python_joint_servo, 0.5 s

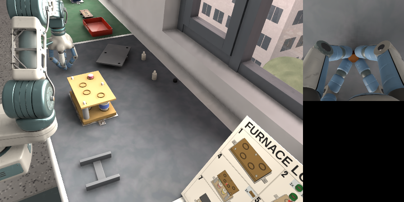R joints 15 -82 34 84 -1 62 -7, 390 371 31, 0 0 -100, 26 97 0, 15, tips 0 -16 156, 17 0 157, 0 18 157, -17 0 156. Torso joints 586. Base. Camera 245 -673 667, 40 65 -64, 88 -48 6
arm.servo_j([0.260, -1.437, 0.590, 1.462, -0.009, 1.087, -0.121])
arm.gripper.move(0.015)
arm.move_thumb(0.000, -0.016, 0.156)
arm.move_index(0.017, 0.000, 0.157)
arm.move_middle(0.000, 0.018, 0.157)
arm.move_ring(-0.017, 0.000, 0.156)
torso.move(0.586)
base.move(0.000, 0.000, 0.000)

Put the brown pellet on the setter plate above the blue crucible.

arm.servo_j([0.372, -1.532, 0.288, 1.606, -0.013, 1.246, -0.134])
arm.gripper.move(0.000)
arm.move_thumb(0.000, -0.007, 0.152)
arm.move_index(0.002, 0.000, 0.149)
arm.move_middle(0.000, 0.003, 0.149)
arm.move_ring(-0.003, 0.000, 0.149)
